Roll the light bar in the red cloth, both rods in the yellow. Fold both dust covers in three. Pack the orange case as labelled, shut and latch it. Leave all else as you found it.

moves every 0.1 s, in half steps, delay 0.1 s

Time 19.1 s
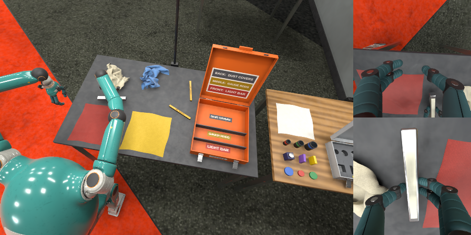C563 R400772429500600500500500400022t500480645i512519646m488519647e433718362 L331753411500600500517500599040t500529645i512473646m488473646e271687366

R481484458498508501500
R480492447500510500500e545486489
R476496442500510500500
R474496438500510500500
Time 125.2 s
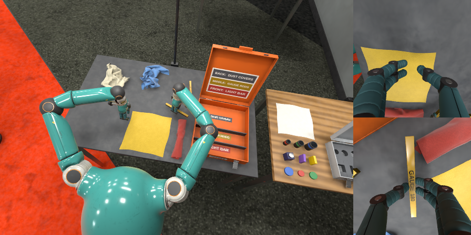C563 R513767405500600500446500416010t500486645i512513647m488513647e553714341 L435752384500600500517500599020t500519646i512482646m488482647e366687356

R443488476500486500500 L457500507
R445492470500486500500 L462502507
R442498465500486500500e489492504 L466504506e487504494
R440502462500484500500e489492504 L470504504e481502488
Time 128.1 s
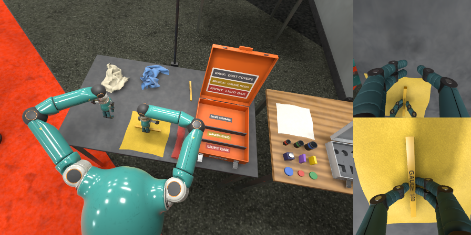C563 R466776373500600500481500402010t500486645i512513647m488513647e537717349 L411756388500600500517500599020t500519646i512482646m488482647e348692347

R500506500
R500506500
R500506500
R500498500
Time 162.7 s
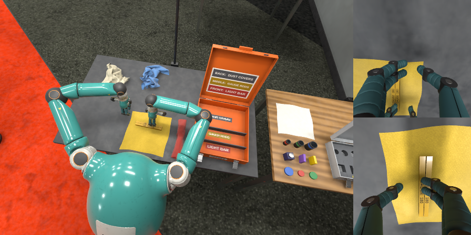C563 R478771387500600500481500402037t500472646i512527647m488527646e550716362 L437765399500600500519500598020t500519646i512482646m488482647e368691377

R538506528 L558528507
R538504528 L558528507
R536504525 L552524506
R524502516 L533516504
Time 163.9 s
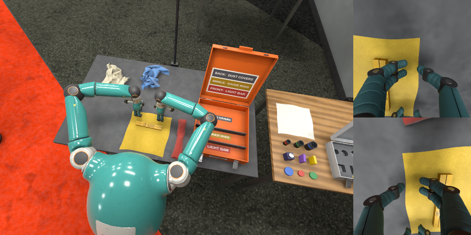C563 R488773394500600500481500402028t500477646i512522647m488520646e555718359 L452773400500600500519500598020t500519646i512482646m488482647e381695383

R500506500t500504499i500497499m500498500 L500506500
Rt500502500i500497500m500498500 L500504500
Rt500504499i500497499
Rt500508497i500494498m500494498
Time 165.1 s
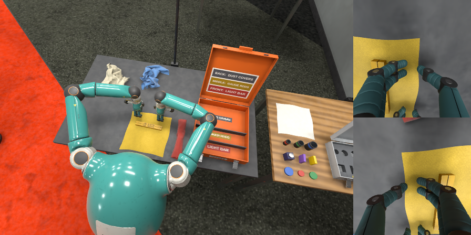C563 R488775394500600500481500402019t500482645i512517646m488517647e555719360 L452775400500600500519500598020t500519646i512482646m488482647e381696383

R499508498 L501506497
R499508498502500499500 L501506497
hold
hold
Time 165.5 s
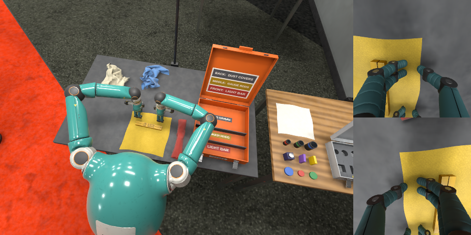C563 R488777394500600501481501402019t500482645i512517646m488517647e555720360 L452777400500600500519500598020t500519646i512482646m488482647e381696383

L500500500
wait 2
R502502499 L500502500
R502504499 L500504500
R500506500 L500506500
R500506500 L500506500
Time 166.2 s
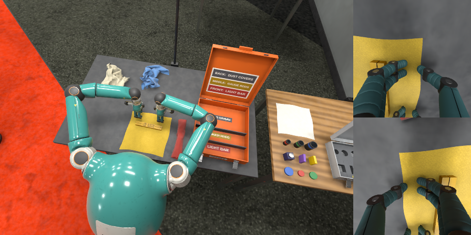C563 R488777393500600501481501402019t500482645i512517646m488517647e555720359 L452777400500600500519500598020t500519646i512482646m488482647e381697384

R500506500
hold
Lm500501500
Li500500501
Rt500503500i500496500m500496500 Lt500495499i500503500m500504500
R499506498t500504500i500495500m500495500 L499506498t500495500i500504500m500505500
R500506496t500504500 L500504496t500495500i500504500
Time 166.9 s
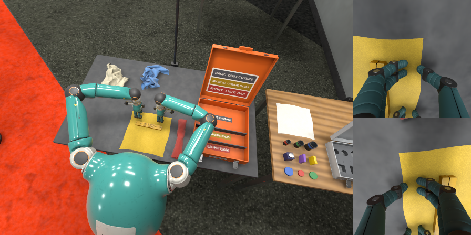C563 R488778393500600501481501402014t500484645i512515647m488515646e555720359 L452777399500600500519500598015t500516645i512484646m488484646e381697384

R499506494t500504500i500495500m500495500 L500504496t500496500i500504500m500505500
R499506494t500504500i500495500m500495500 L500506496t500495500i500504500m500505500
R499506494t500504500 L499506494t500495500i500504500m500505500
R499506494t500504500i500496500m500496500 L499504494t500495500i500504500m500505500
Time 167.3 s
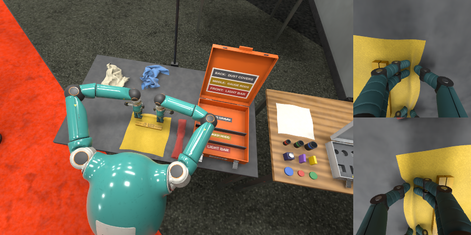C563 R488778392500600501481501402005t500488645i512510646m488510646e555720359 L452777398500600500519500598006t500512645i512488646m488489646e381697384

Rt500504500i500495500m500496500 Lt500495500i500504500m500505500
Rt500499500m500496500 Lt500495500i500504500m500505500
Rt500499500i500495500m500495500 L500506500t500495500i500504500m500505500
R500506500i500495500m500495500 L500506500t500495500i500504500m500505500
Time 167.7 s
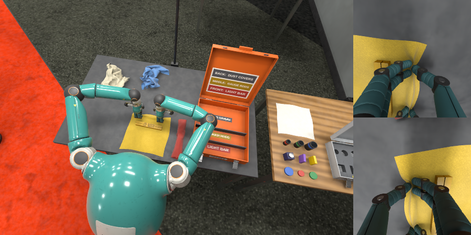C563 R487778391500600501481501402000t500489645i512506647m488506646e555720359 L452777397501600500519500598000t500506646i512492646m488493647e381696383

R498506501i500495500m500495500 Lt500495500i500505500m500506500
Ri500499500m500499500 L500506500t500495499i500505500m500502499
Rt500511496i500493497m500493497 Lt500498499i500506500
Rt500520490i500486492m500486492 Lt500491496i500506497m500507497
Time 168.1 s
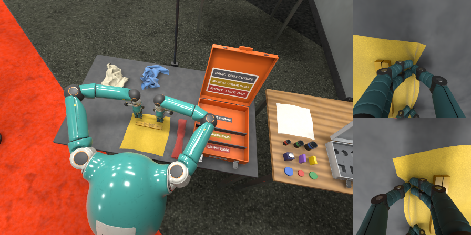C563 R487777391500600501481501402000t500488645i512503647m488504647e555720359 L452777397501600500519500598000t500506647i512494648m488494648e381696383

Rt500526485i500481489m500481489 Lt500482490i500513493m500516493
Rt500524486 Lt500473484i500519489m500522489
Lt500472482i500521489m500523488
Li500520489
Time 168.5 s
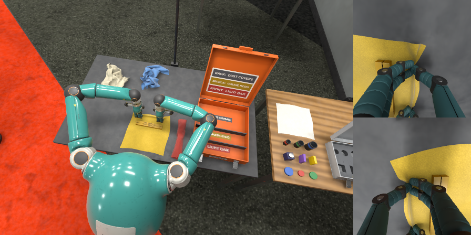C563 R487778391500600501481501402000t500491644i512503646m488501645e555721359 L452777397500600500519500598000t500504646i512496646m488495647e381696383

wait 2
R502500499 L500502500
R502496499 L500498500
R500492500497500499500 L500494500
R499488498 L500490500
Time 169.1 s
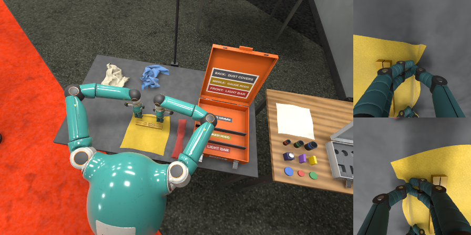C563 R487777391500600500481500402000t500492644i512503646m488499644e555720359 L452777397500600500519500598000t500504646i512496646m488495647e381696383

R498486497 L501490497
R500486496 L501488497501500502500
R500486496503500501500m500486492 L501486495503500501500
R499486491504500500500 L499486491504500500500
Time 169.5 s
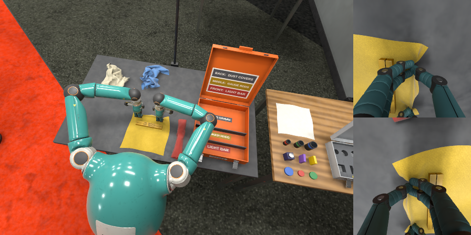C563 R487774390500600500481500402000t500492644i512502646m488499644e555719359 L452774397500600501519499598000t500504646i512496646m488495647e381695383

R498484489506500499500 L498484489506500499500
R498482489508500498500 L498484489509500499500
R497484488509500499500 L497484488509500499500
R499484487509500499500 L496484486506500499500
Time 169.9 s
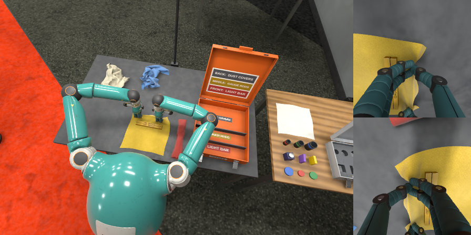C563 R486771388501600505481505402000t500492644i512502646m488499644e556717359 L452771395501600506519494598000t500504646i512496646m488495647e380692382

R498486485508500498500 L498484485506500499500
R497488483506500499500 L497488483506500499500
R497488483506500499500 L497488483507500500500
R497488483508500498500 L497488483509500499500
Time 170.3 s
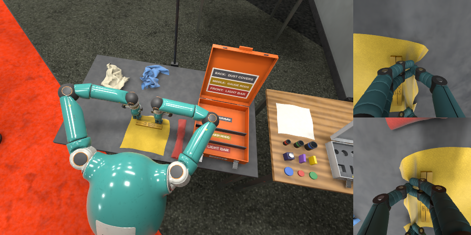C563 R486768385502599510482511402000t500493644i512502646m488499644e556715358 L451768391502599511519489598000t500504646i512496646m488495647e378690380

R498488480508500498500 L498490480508500498500
R498490480507502500500 L498490480506500499500
R499492487504502500500 L499492487504500500500
R500496496502500499500
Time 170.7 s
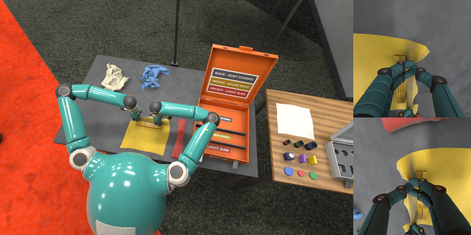C563 R485766381503599516481516403000t500493644i512502646m488499644e557713357 L450766388503599517519483597000t500504646i512496646m488495647e377687378

hold
hold
hold
hold
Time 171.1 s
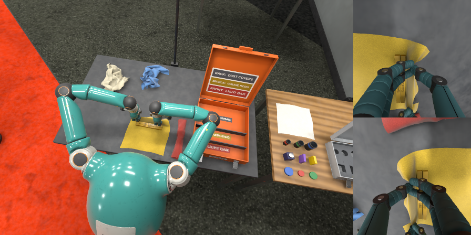C563 R485765381503599516481517403000t500493644i512502646m488499644e557712357 L450765387503599517518483597000t500504646i512496646m488495647e377687378

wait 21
R501500502 L499500503 B499500500
R501500506 L501500506 B497500500
R502500511 L502500511 B495500500
R504498514 L504500514 B492501500
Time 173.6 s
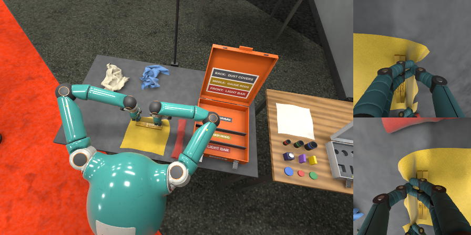C563 R485765381503599516481516403000t500493644i512502646m488499644e557713357 L451766388503599517518483597000t500504646i512496646m488495647e377687378

R506498517 L504500519 B490501500
R506498522 L503500521 B488501500
R506500525 L506498525e507498500 B487501500
R507500526e501498502 L507498526 B486501500
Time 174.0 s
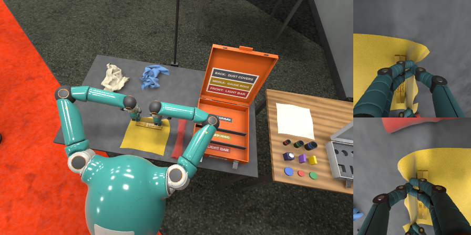C563 R485765381503599516481517403000t500493644i512502646m488499644e555713352 L450766388503599517518483597000t500504646i512496646m488495647e377688373

R508500528e500496500 L506500529 B485501500
R507498531 L507500531 B484501500
R507500531 L507500531 B484501500
R508500528 L508500528 B485501500
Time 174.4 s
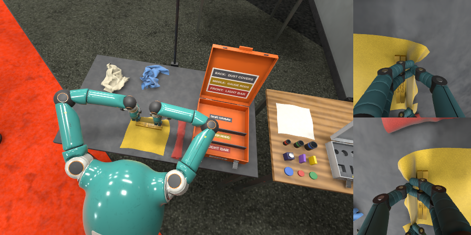C563 R485765381503599516481517403000t500493644i512502646m488499644e553713346 L450765388503599517518483597000t500504646i512496646m488495647e377689368

R508500528 L508500528 B486501500
R507500526 L505500527 B486501500
R506500525 L506500525 B487501500
R505498520 L505500520 B489501500
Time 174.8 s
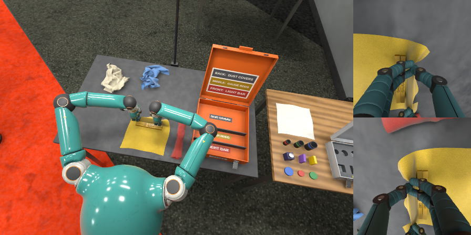C563 R485765381503599516481517403000t500493644i512502646m488499644e552714341 L450765388503599517518483597000t500504646i512496646m488495647e377690364

R505498516 L503500517 B491501500
R504500514 L502502515 B493501500
R502500511 L502500511 B495500500
hold
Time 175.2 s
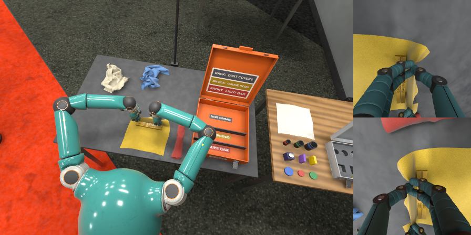C563 R485765381503599516481517403000t500493644i512502646m488499644e550714338 L450765387503599517519483597000t500504646i512496646m488495647e378691360

hold
hold
hold
hold
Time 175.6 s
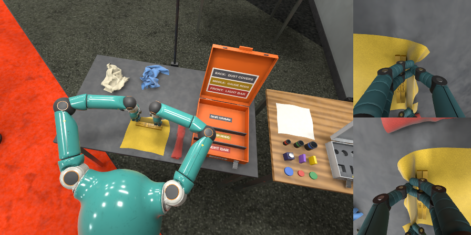C563 R485765381504599517481517403000t500493644i512502646m488499644e550714338 L450765387503599517519483597000t500504646i512496646m488495647e378691360

hold
R500500500
hold
hold
hold
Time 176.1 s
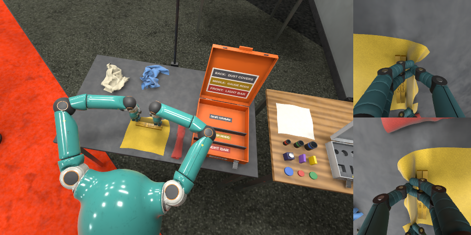C563 R485765381504599517481517403000t500493644i512502646m488499644e550714338 L450765387503599517518483597000t500504646i512496646m488495647e378691360

R499502491504500500500 L499502491504500500500
R496504481509500499500 L499504482508500498500
R495504477509500499500 L498502478510500497500
R497504479509500499500 L498502478509500499500
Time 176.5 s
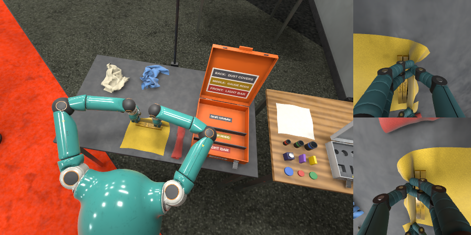C563 R484766378504598521482521404000t500493644i512503646m488499644e551714337 L450766385504598520518479596000t500504646i512496646m488495647e377691360

R498504480511500498500 L497504479509500499500
R497506479511500498500 L498506480511500498500
R496508481509500499500 L498508480511500498500
R496508481509500499500 L497510483511500498500
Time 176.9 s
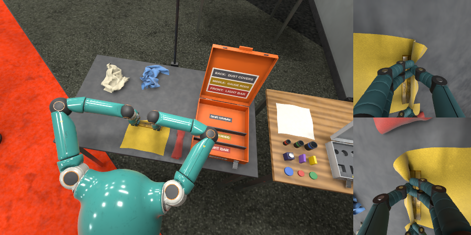C563 R483767374505596528482529406000t500493644i512503646m488499644e553714336 L449767380505596529518471594000t500504646i512496646m488495647e375689359

R497510483511500498500 L497512483511500498500
R497512483512500497500 L497512483511500498500
R498514485510500497500 L498512485511500498500
R499514487510500497500 L498512485511500498500
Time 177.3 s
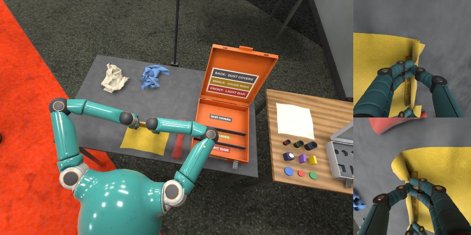C563 R483769371506593535482536408000t500493644i512503646m488498644e553715335 L449769377506593535518464592000t500504646i512496646m488495647e375689358

R497514488509500499500 L499514487509500499500
R497512488509500499500 L499514487506500499500e507498500
R498512489508500498500 L498514489506500499500
R498514492508500498500 L498514492509500499500
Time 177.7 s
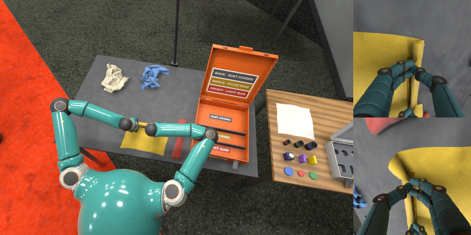C563 R482772368507591541483542411000t500493644i512503646m488498644e553716336 L449772375507591541517458589000t500503646i512496646m488495647e376689359

R498516492506500499500 L498514492509500499500
R499514491506500499500t500514492 L499514491506500499500
R499508494504500500500i500489494 L499512494
hold
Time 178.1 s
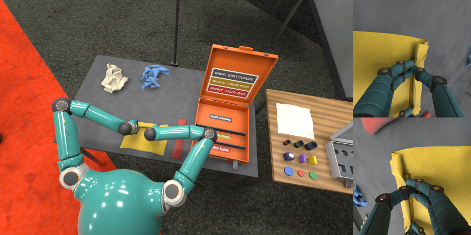C563 R482775366508589546484546413000t500500641i512495643m488494642e552718336 L448774373508588546517453587000t500504646i512496646m488496647e377690359

Rt500514491i500488493
R501500502500500500500i500489493m500491495
hold
Rt500512493i500491495m500492496
Rt500506496i500496498m500497499
Rt500500499i500501500m500502501
Rt500494502i500506502m500507503
R501502502t500493503i500507503m500508504
hold
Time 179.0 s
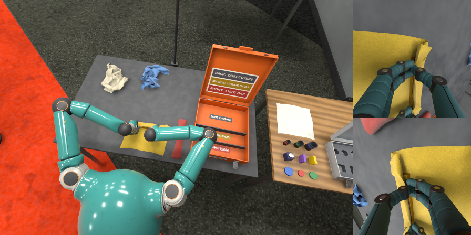C563 R482775366508588546483547413000t500498641i512498644m488496643e552719336 L448774373508588546517453587000t500504646i512496646m488496647e377690360

Rt500493502
Ri500506502m500507503
Rt500492502m500508503
Ri500507502
Ri500507503m500509504
Rt500492502i500508503
R500498500t500490503i500509504m500511505 L497508499500500500500t500477486i500517491m500519490
R500496500t500485503i500516504m500517505 L497506499t500492493i500505496m500506495
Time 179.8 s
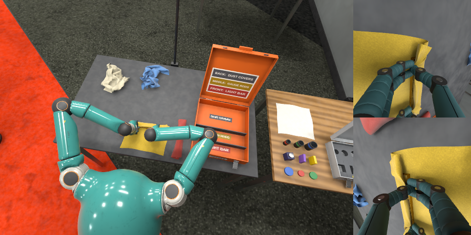C563 R482775366508588546483547413000t500497640i512498644m488497643e552719336 L448774373509588546517453587000t500504646i512496646m488496647e377690360

R500496500t500480504i500523505m500524506 L497504499498500501500t500509499i500491500m500492499
R500496500t500479504i500522504m500525506 L499502498t500515500i500486500m500487499
R501494497t500490502i500512501m500514502 Lt500516501i500485501m500485501
R501494497t500497501i500504499m500506500 L499496498t500510501i500491501m500490501
